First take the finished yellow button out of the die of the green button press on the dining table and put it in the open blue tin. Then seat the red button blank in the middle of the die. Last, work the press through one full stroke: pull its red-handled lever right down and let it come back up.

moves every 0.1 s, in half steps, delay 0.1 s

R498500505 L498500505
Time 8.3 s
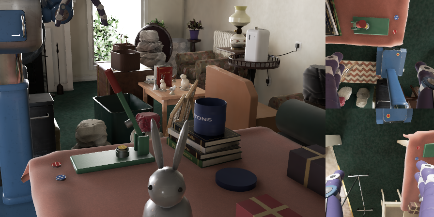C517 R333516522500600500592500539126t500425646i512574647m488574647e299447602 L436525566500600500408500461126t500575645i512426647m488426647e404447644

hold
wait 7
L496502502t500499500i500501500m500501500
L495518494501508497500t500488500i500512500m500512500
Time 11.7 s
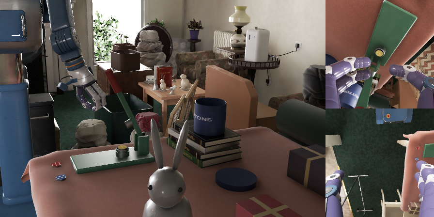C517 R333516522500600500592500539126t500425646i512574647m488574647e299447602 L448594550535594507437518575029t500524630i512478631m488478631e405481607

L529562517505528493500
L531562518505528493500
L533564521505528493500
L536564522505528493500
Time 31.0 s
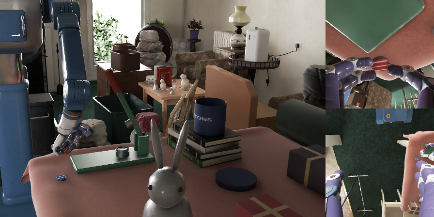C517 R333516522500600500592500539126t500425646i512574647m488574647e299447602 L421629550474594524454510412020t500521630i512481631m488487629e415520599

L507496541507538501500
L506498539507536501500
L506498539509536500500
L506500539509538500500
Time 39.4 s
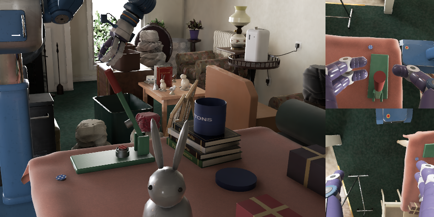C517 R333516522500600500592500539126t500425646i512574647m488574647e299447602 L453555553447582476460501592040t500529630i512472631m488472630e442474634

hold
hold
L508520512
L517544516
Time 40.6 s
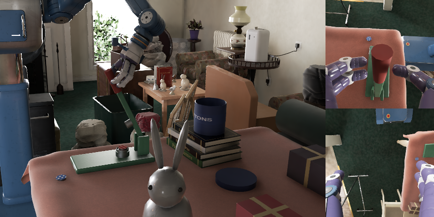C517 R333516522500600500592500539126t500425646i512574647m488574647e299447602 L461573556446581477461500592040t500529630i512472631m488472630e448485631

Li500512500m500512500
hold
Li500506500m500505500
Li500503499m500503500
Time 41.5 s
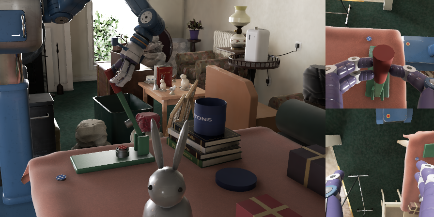C517 R333516522500600500592500539126t500425646i512574647m488574647e299447602 L461573556447581477461500592022t500523628i512484630m488484630e448485631

Lt500495499
L498496510502500499500i500506498
L498496510
Lm500506498
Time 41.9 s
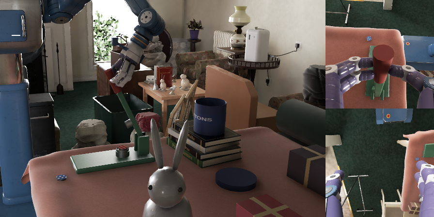C517 R333516522500600500592500539126t500425646i512574647m488574647e299447602 L461573556447582478461500592020t500522629i512484631m488484630e447485631

hold
hold
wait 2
L481506503503498492500
L464516496507498483500
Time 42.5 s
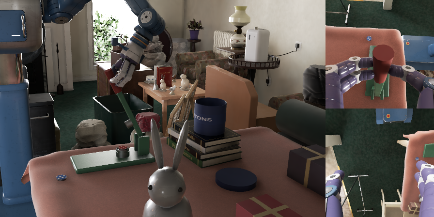C517 R333516522500600500592500539126t500425646i512574647m488574647e299447602 L461573556447582478461500592020t500522629i512484631m488484631e446484631

L453526490509500478500
L448532486510500475500
L448538486512500474500
L449540488512500474500
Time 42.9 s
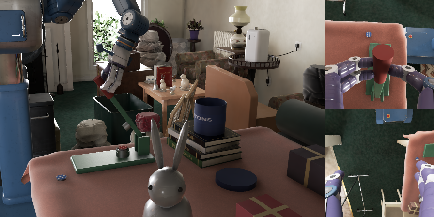C517 R333516522500600500592500539126t500425646i512574647m488574647e299447602 L453578552460590483461500592020t500522629i512484631m488484631e439480626

L452544488512500474500
L453548488512498474500
L457550490512498474500
L460554491512500474500
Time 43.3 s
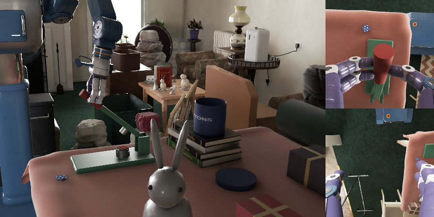C517 R333516522500600500592500539126t500425646i512574647m488574647e299447602 L443589548481598492460500592020t500522629i512485631m488484630e423481614

L464554491510500475500
L467556492510500475500
L470558495510500475500
L473560496512500474500
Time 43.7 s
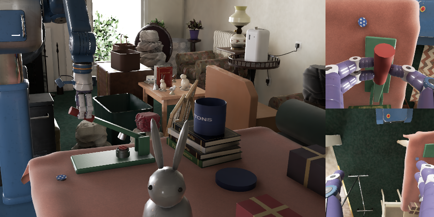C517 R333516522500600500592500539126t500425646i512574647m488574647e299447602 L436601545501600501461500592020t500522629i512485631m488485630e411488605

L477562498510500475500
L479560499510500475500
L485550501507500479500
L488538504505500484500
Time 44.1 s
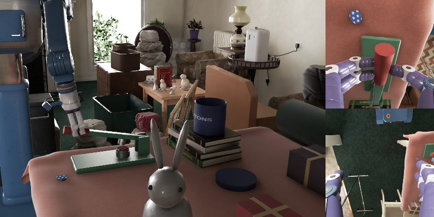C517 R333516522500600500592500539126t500425646i512574647m488574647e299447602 L433613544518598508461499592020t500522629i512485631m488485630e405498600

L491526504504500489500
L494518505503500492500
L494512505502500495500
L496510504502500495500
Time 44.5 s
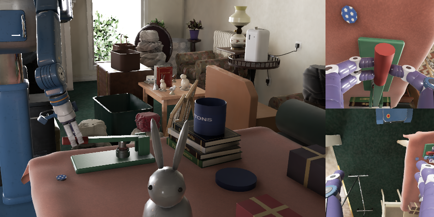C517 R333516522500600500592500539126t500425646i512574647m488574647e299447602 L432620544527596512461500592020t500522629i512485631m488485630e402505597

L496508506
L496506506501500497500
L496506506501500497500
L496506506501500497500
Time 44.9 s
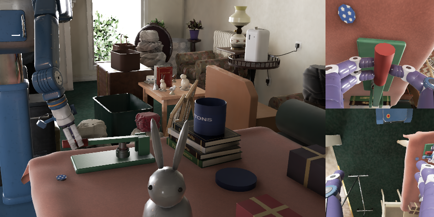C517 R333516522500600500592500539126t500425646i512574647m488574647e299447602 L432622544530594513461500592020t500522629i512485631m488485630e401508597

hold
hold
hold
L496484506495500507500
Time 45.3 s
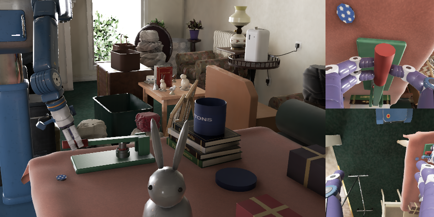C517 R333516522500600500592500539126t500425646i512574647m488574647e299447602 L432622544531594514461500592020t500522629i512485631m488485630e400509596

L499466507492500515500
L502450508490500521500
L504440509489500523500
L510438511490500525500
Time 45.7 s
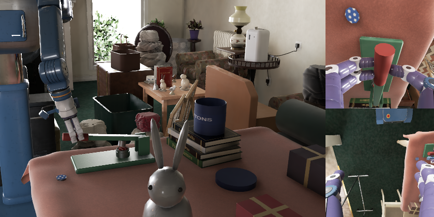C517 R333516522500600500592500539126t500425646i512574647m488574647e299447602 L433613544518598507461501592020t500522629i512485631m488484630e404497600

L514438511490500525500
L517440512490500525500
L518444513490500525500
L523444515490500525500
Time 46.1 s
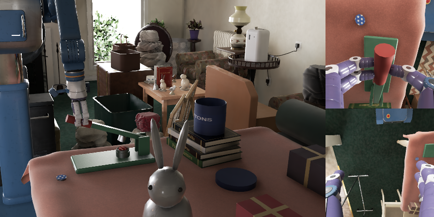C517 R333516522500600500592500539126t500425646i512574647m488574647e299447602 L436602545502600501461500592020t500522629i512485631m488485630e411488604

L526446516489500523500
L530446519489498523500
L530450521489498523500
L533452521489500523500
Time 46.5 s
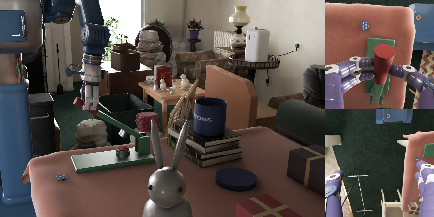C517 R333516522500600500592500539126t500425646i512574647m488574647e299447602 L442590548483598492460500592020t500522629i512485631m488485631e422481613

L536454522490500525500
L539456525490500525500
L540458527491500522500
L541462529491498522500
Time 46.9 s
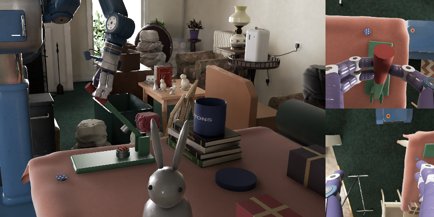C517 R333516522500600500592500539126t500425646i512574647m488574647e299447602 L451580551463591484461500592020t500522629i512485631m488484631e437479624

L538468528492498520500
L533474526493500517500
L526480525494500514500
L520486521496498511500
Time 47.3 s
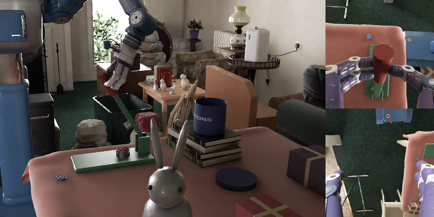C517 R333516522500600500592500539126t500425646i512574647m488574647e299447602 L459574554450584478461501592020t500521629i512484631m488483631e445483630

L514488520497498508500t500498499i500505497m500506497
Lt500499500i500502499m500502499
Lt500501500i500499500m500499500
L495498512t500504500i500498500m500497500
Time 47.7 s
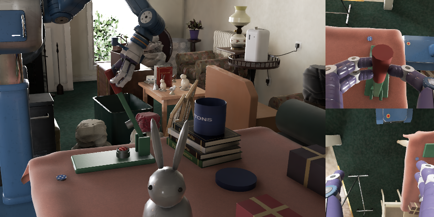C517 R333516522500600500592500539126t500425646i512574647m488574647e299447602 L461572555447582477461500592021t500521629i512482631m488482632e447484631

Lt500506500i500497500m500496500
Lt500507501i500491499m500491499
Lt500504501i500491498m500491498
Li500492498
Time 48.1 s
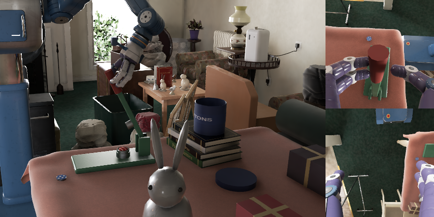C517 R333516522500600500592500539126t500425646i512574647m488574647e299447602 L461572556447582477461500592035t500527629i512475631m488475632e448484632

Li500498499m500498499
Li500501500m500502500
L501498506i500503500
hold
hold
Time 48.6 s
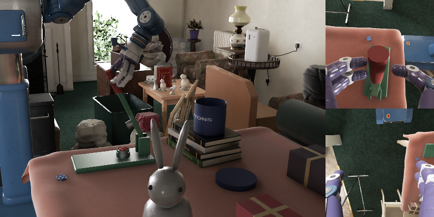C517 R333516522500600500592500539126t500425646i512574647m488574647e299447602 L461573556447582477461500592038t500528630i512473630m488473630e447484631

L499498507
hold
L498494505t500506501i500493502m500493502
L492480502t500509508i500486515m500486515
L484464499t500516515i500486515m500486515
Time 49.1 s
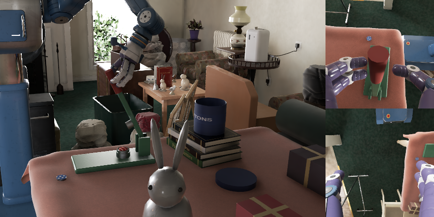C517 R333516522500600500592500539126t500425646i512574647m488574647e299447602 L460572556447582477461500592044t500531630i512470632m488470632e447484632

L477446494t500514513
L470434490t500509508i500494504m500495504
L468426485
L468426480501500502500
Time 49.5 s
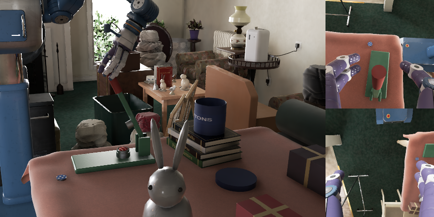C517 R333516522500600500592500539126t500425646i512574647m488574647e299447602 L454558552448582477460500592074t500547646i512455646m488456646e442476632

L469432478m500499500
L470438477
L478454482
L486466489
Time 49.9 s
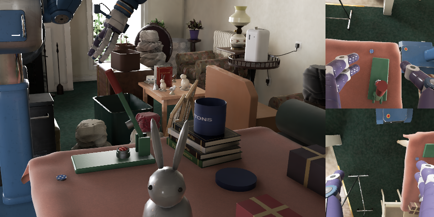C517 R333516522500600500592500539126t500425646i512574647m488574647e299447602 L448545546447582478461500592075t500546646i512454646m488455646e436472630

L493484499
L497494504
hold
hold
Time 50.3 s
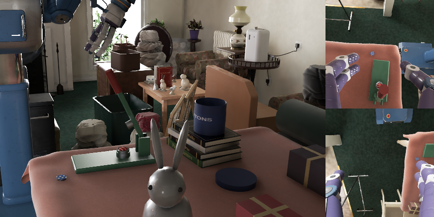C517 R333516522500600500592500539126t500425646i512574647m488574647e299447602 L447543545447582478461500592075t500546646i512454646m488455646e435472630

hold
hold
L499498507
hold
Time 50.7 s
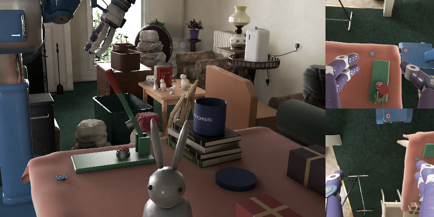C517 R333516522500600500592500539126t500425646i512574647m488574647e299447602 L448543545447582478461500592075t500546646i512454646m488455646e435472630

hold
hold
hold
hold
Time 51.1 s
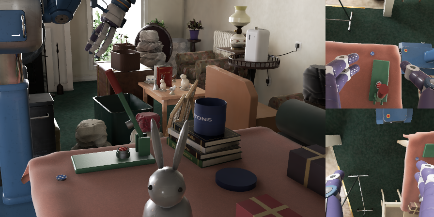C517 R333516522500600500592500539126t500425646i512574647m488574647e299447602 L448543545447582478461500592075t500546646i512454646m488455646e435472630

done
